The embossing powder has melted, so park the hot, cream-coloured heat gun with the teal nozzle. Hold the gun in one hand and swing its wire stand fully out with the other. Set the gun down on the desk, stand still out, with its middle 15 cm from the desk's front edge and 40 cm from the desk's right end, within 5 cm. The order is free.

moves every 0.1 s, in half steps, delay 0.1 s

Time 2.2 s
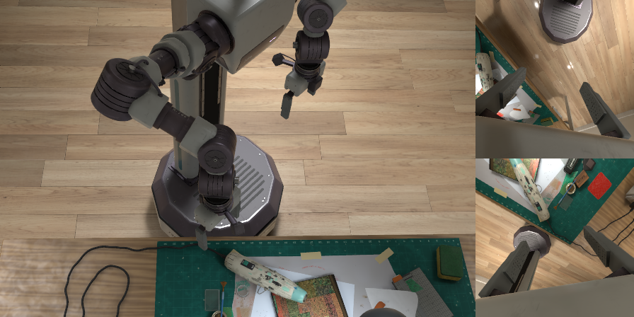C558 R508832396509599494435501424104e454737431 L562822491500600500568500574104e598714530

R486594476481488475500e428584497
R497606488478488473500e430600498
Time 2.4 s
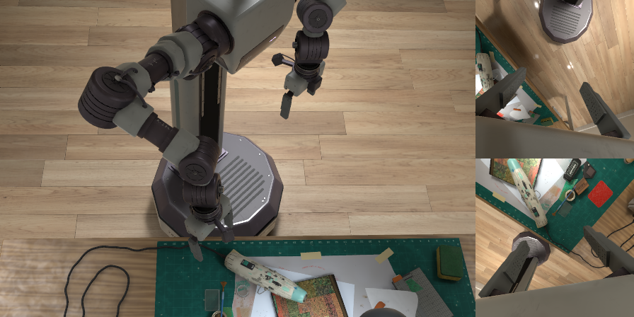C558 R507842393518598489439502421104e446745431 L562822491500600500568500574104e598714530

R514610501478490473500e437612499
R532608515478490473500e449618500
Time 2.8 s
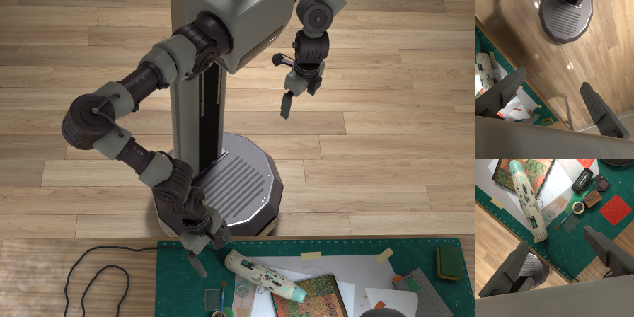C558 R512865395537590478445502416104e436769431 L562822491500600500568500574104e599714530

R556572539485496483500
R555556541488498486500
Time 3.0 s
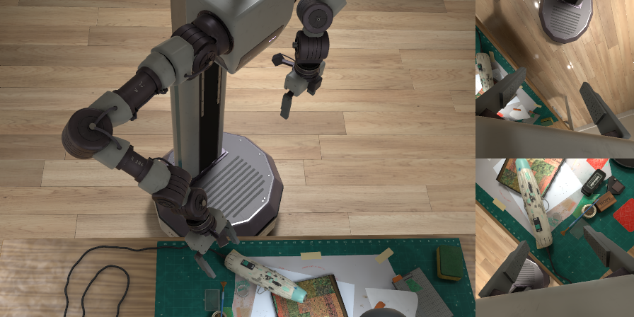C558 R518873399543586474447501415104e435779431 L562822491500600500568500574104e599714530

R544538535490498490500
R529524528e503542500
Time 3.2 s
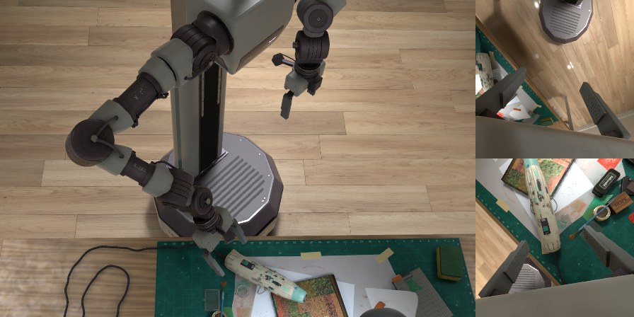C558 R523878402546584471447500415104e435787431 L562822491500600500568500574104e598714530

R514510514497500498500
hold
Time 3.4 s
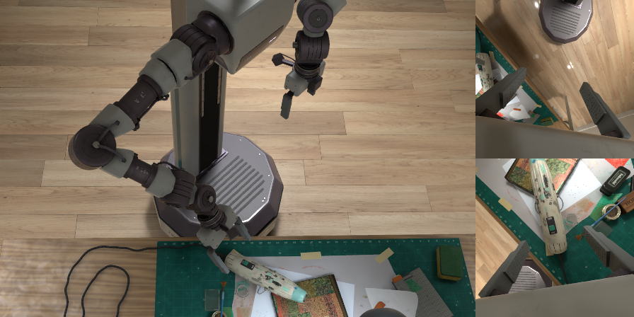C558 R525879403547583470447499415104e435789431 L562822491500600500568500574104e598714530

hold
hold
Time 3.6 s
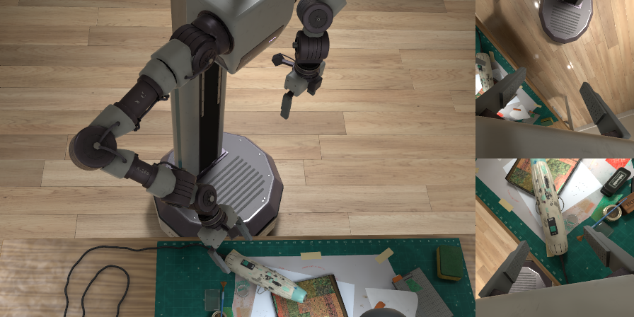C558 R525879404547583470447499415104e435789431 L562822491500600500568500574104e598714530

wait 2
R499496504
hold
R499496504
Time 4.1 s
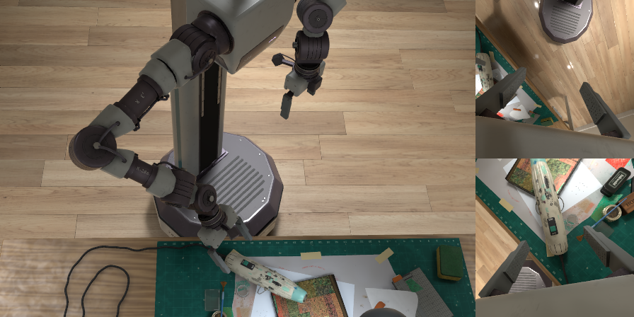C558 R524879404547583470447499415104e435789431 L562822491500600500568500574104e598714530

hold
hold
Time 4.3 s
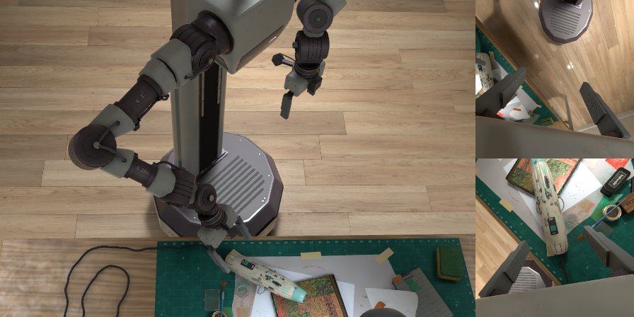C558 R524879404547583470447499415104e435789431 L562822491500600500568500574104e598714530

hold
R504504501500500500475 L498502499499498502460
R508512499 L496508492498494506460
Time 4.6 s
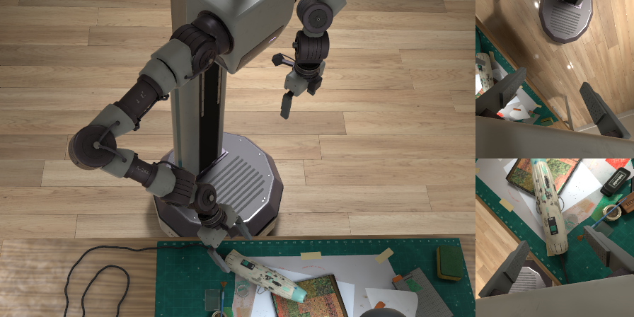C558 R524879404547583470447499415104e435789431 L562822491500600500568500574104e599714529

R515524494 L492516484496486512460
R521534489 L491522475496480518460
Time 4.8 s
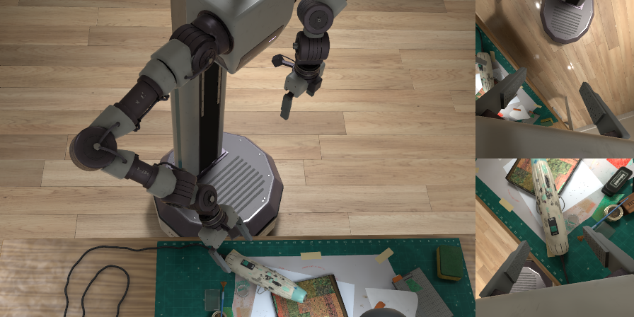C558 R525881403547583470447499415094e436793431 L561823490497600499565502576095e601717528

R528544487501500498500 L489528469495476522460
R530548485 L487532462494474523460
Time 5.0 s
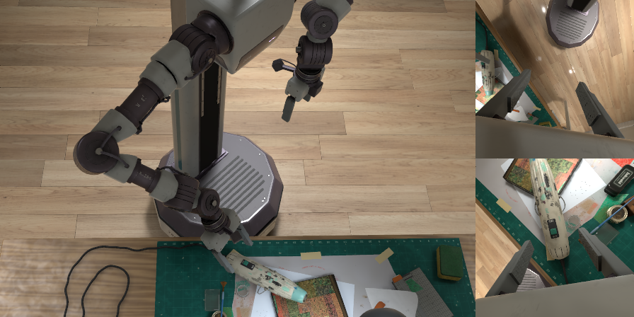C558 R528885402547583470447500415079e438800431 L560826487491600498559508581077e606721527

R527544485 L485534460493472525460
R523538487498500499500 L485534460493470525460
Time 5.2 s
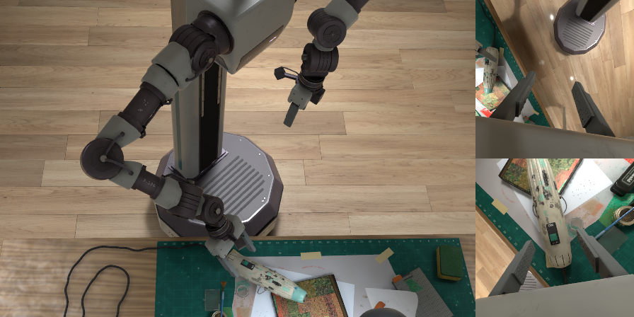C558 R531890400548583471447501415079e441807431 L559830482482598494550514586059e610727525

R517528491 L487530464493474522460
R514520496 L488524470495478519460
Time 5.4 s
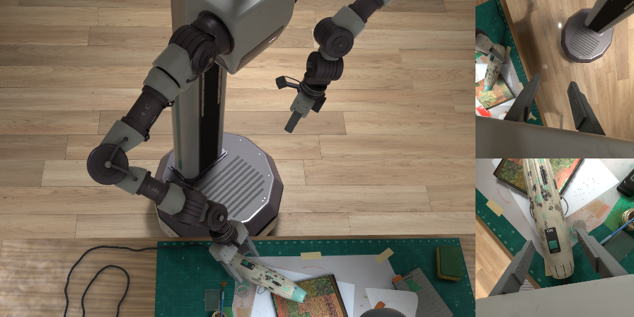C558 R534894398548583471447500415079e442811432 L558833478474596490539520590041e615733524

R508512496 L493516479496484515463
R504508498 L496510489495490509500
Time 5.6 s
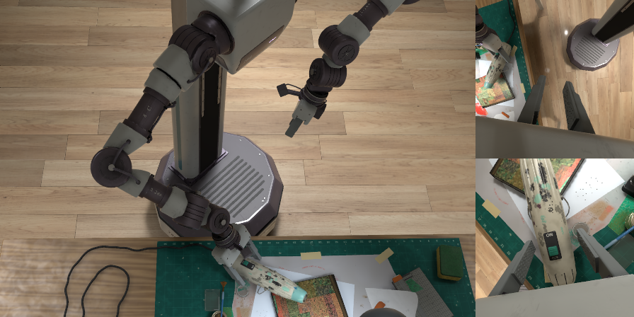C558 R535896398548583471447500415079e444813432 L556836475469594487531523592023e618737523

hold
hold
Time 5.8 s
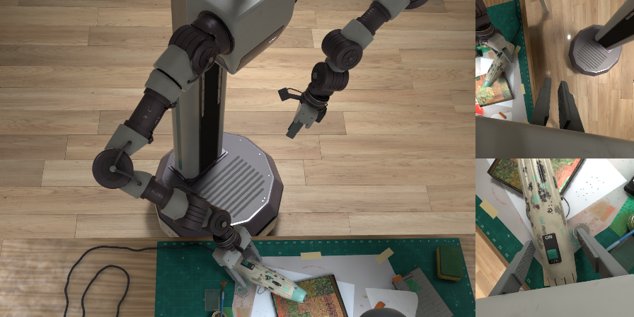C558 R535897397548583471447500415079e444813432 L556837473467593484527525593005e619738523

L499498502500500500500
R500498503500500500460
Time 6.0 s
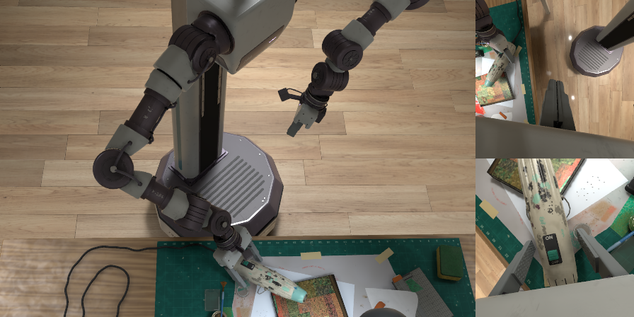C558 R535897397548583470447500415079e444813432 L556837473467593484527526593000e619738523

R500498503500500500460
R500498503500500500460
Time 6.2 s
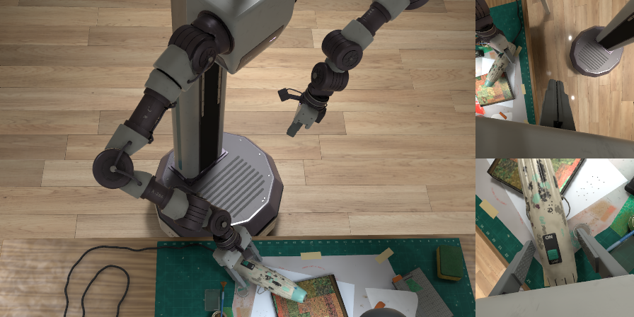C558 R535897397548583471447500415075e444813432 L556837473467593484527525593000e619739523

R499498502500500500460
R499498502500500500460
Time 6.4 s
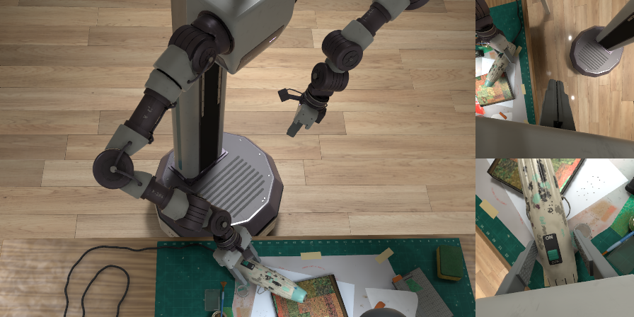C558 R535897397548583471447501415058e444813432 L556837473467593484527525593000e619739523

R499496502499500502490
R500496503499500502490
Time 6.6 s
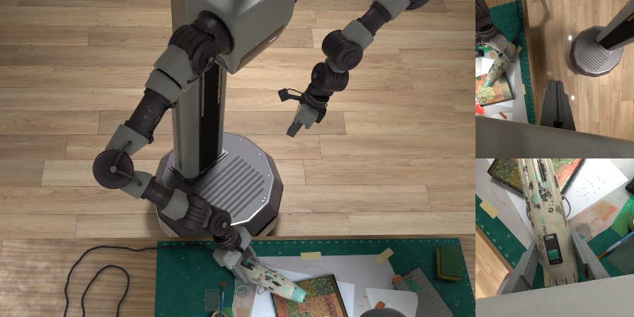C558 R535897397548583471447501415056e444813432 L556837473467593484527525593000e619739523

R500498503500500500490
R500498503
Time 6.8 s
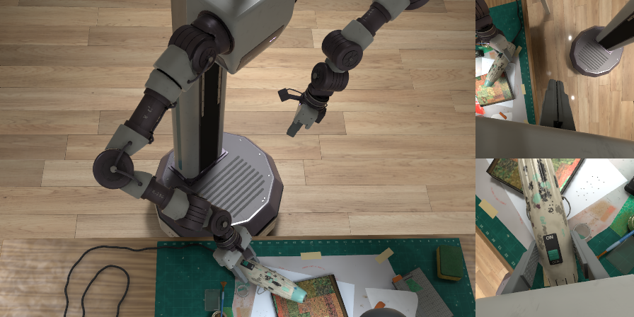C558 R535897397548583471447500415055e444813432 L556837473467593484527525593000e619739523

hold
hold
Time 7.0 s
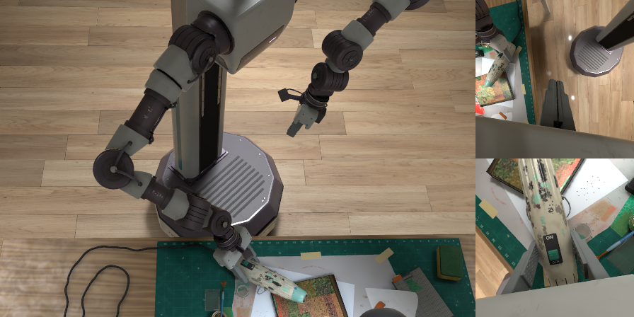C558 R535897397548583471447500415055e444813432 L556837473467593484527525593000e619739523

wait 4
L499498507
hold
hold
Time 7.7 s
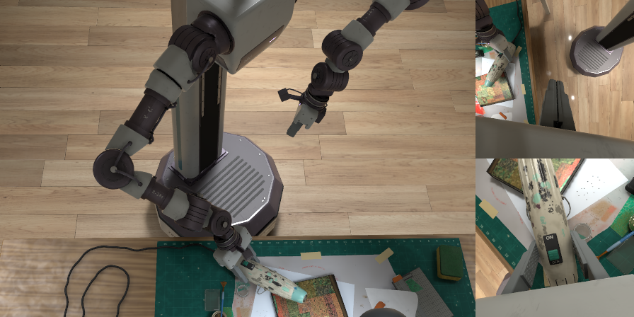C558 R535897397548583471447500415055e444813432 L556837474467593484527525593000e619738523

L500498503
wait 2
R499492502 L498502499499496502500
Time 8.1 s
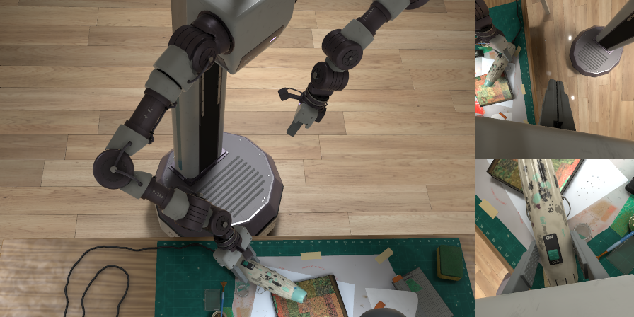C558 R535897397548583471447500415055e444813432 L556837474467593484527525593000e619738523

R499486502 L498506493498492506500
R500474503 L495514483498488512500
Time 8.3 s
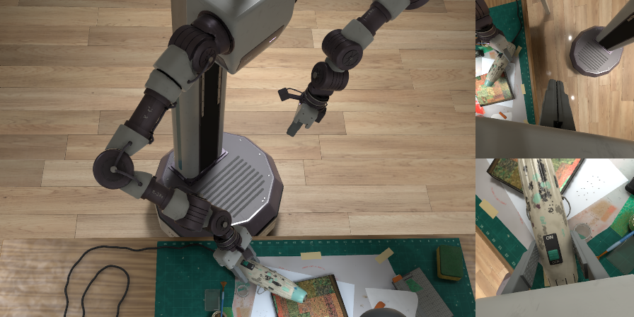C558 R535897397548583471447500415055e444813432 L556837473466593483526526593000e620740523

R503462502498500499500 L493520474496482518500
R502454501 L490526467494476521500e525552494
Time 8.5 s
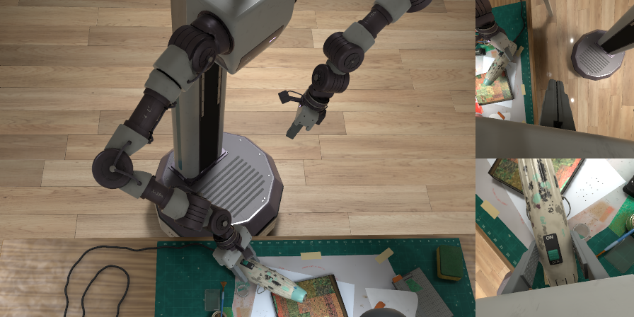C558 R535894397548583471447500415055e443811431 L555839470463591481520527594000e622744523

R499450504 L489528463493472522500
R498450506501500498500 L488528460493472525500
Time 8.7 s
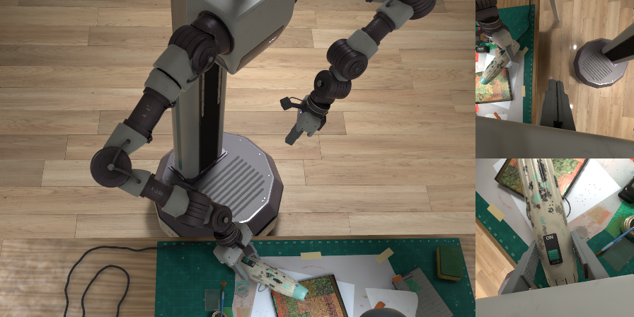C558 R535890397548583470447500415055e443808430 L554842466458587476508530595000e625750522

R498454509505498497500 L488530460493472525500
R500460513509498495500 L489530459493472525500
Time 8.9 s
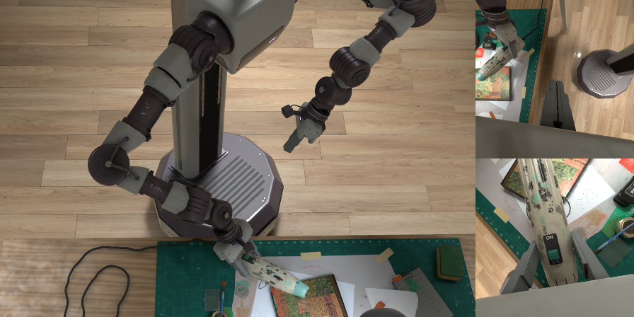C558 R535885398548583471447501415055e442804430 L553845462453583469496533594000e628758522

R499468517515498494500 L488528457493472525500
R498474522518498494500 L491528457493472525500
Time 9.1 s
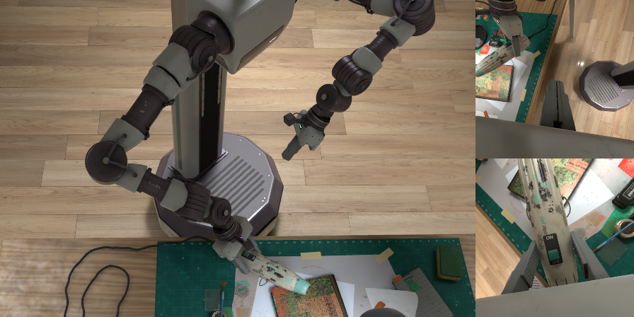C558 R535881399550583475448506415055e441801429 L552848457449578463483534593000e630766522

R497474523519498492500 L492528458493472525500
R497474526520496491500 L494528457493470525500
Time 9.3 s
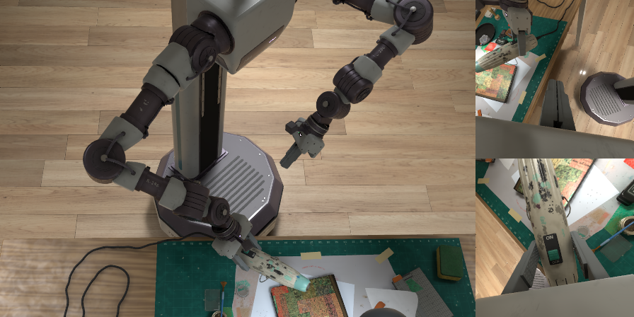C558 R535879401552583481449513415055e440799429 L551852452447572456471533590000e631774523

R497474526520496491500 L492528458493470525500
R497474523520498491500 L492528458493472525500
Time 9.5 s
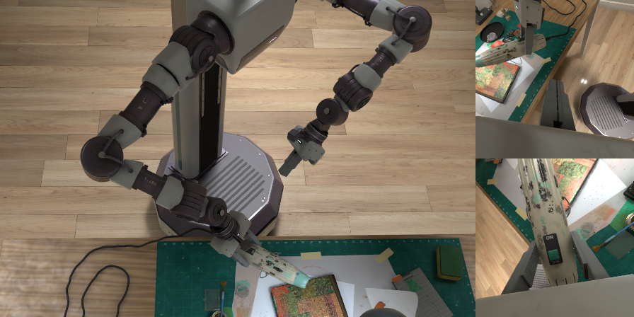C558 R535877404555583488451521415055e439796429 L550855447445566449459532585000e632783523

R497476523519498492500 L494528457491472524500
R498476522517498491500 L495528458491470524500
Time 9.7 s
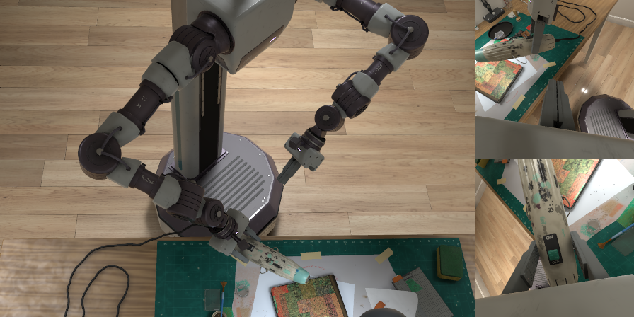C558 R534874406558582495452529417055e438794429 L549858443445560442448530580000e631791524

R498478519516498492500 L495528458493470525500
R498484516511498496500 L495526458493472525500
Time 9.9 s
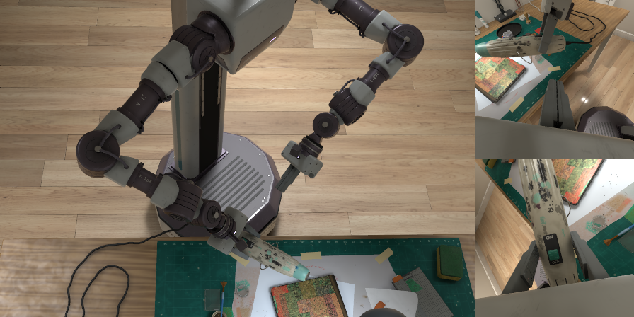C558 R534872408560580500454535419055e437792430 L549861438447554435437526573000e630800525

R498490512505498497500 L495526458493472525500
L494528457493474522500
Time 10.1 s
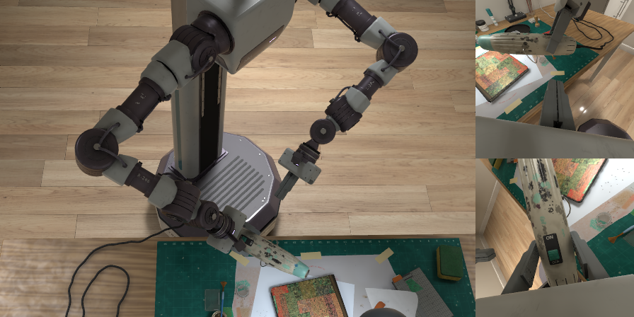C558 R534871409561579504455539420055e437791430 L549864433449548429428522566000e627809526

R499496504501500498500 L491526457492478519500e462562490
L487522459494484513500e459544481
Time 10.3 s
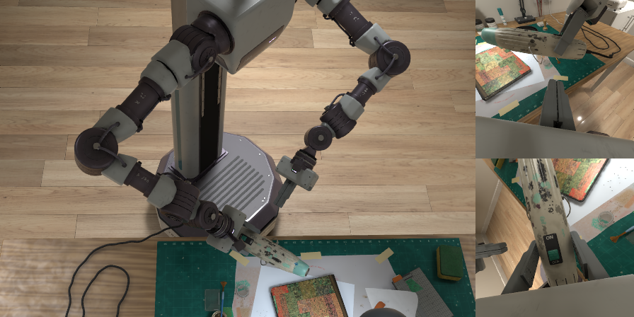C558 R534871409561579504455539420055e437791430 L548868429452543423421517559000e624815525

R499496502 L483516464497490508500e462532480
L485510473
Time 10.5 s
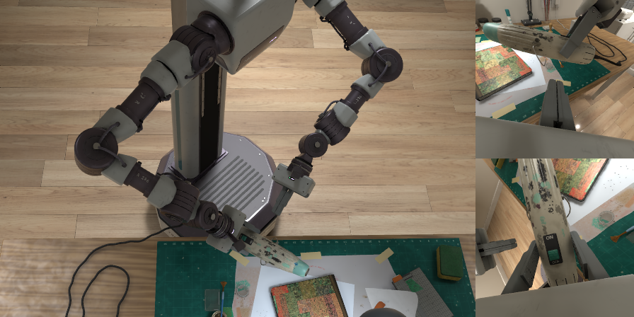C558 R534871409561579505455540420055e437791430 L547870424454540420417514555000e620819523

L490506484499498502500
hold
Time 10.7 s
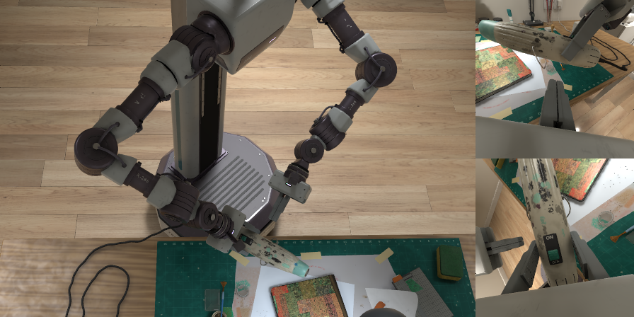C558 R534871409561579505455540420055e437791430 L545872421455539420417514554000e618820522

L497498500
hold
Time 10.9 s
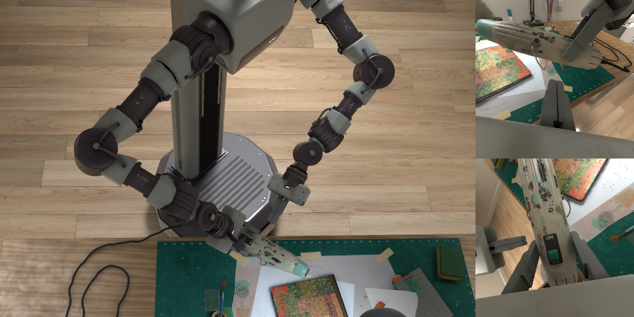C558 R534871409561579505455540420055e437791430 L545872421455539420416514553000e618820522

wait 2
L497500498
L493504489
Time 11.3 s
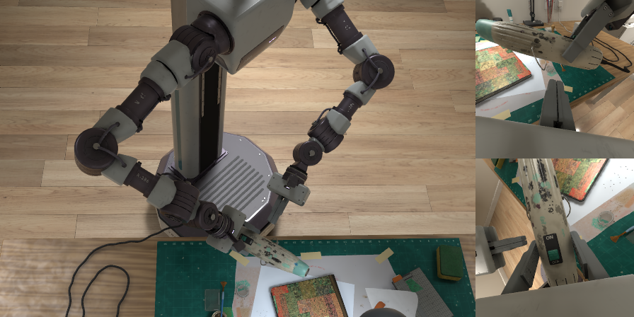C558 R534871409561579505455540420055e437791430 L545872421455539420417514553000e617820522

L487510477
L481512469497500500500
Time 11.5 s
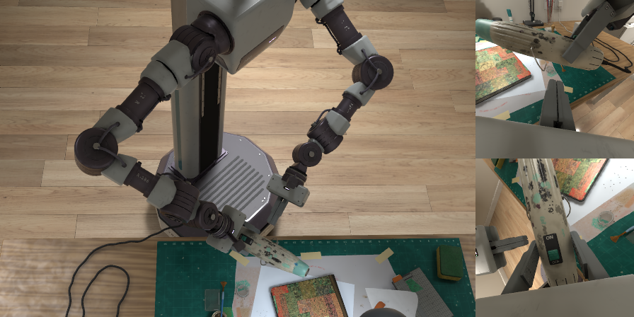C558 R534871409561579505455540420055e437791430 L544873419455539420417514553000e615821520

L480514464
L480514464499500502500
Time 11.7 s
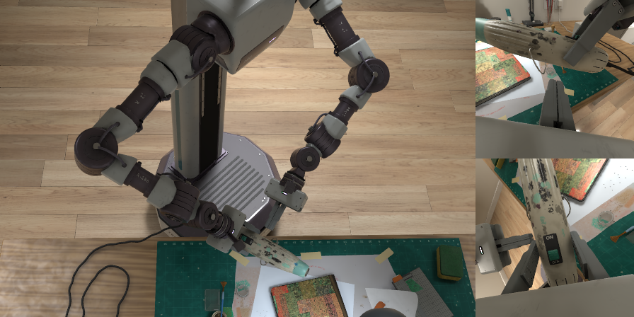C558 R534871409561579505455540420055e437791430 L542874415455538419417514553000e611823517

L493510467499500502500
L505506474
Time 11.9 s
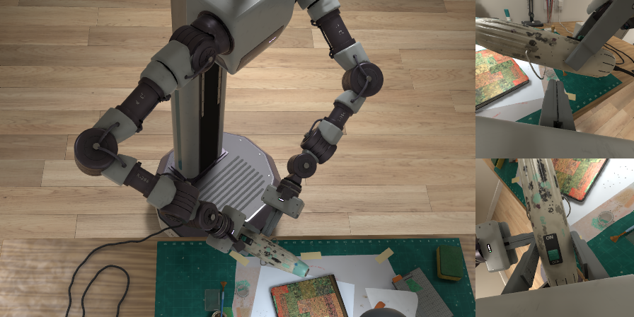C558 R534871409561579505455540420055e437791430 L540876410454538419417513553000e607824515

L519500479
L524494483
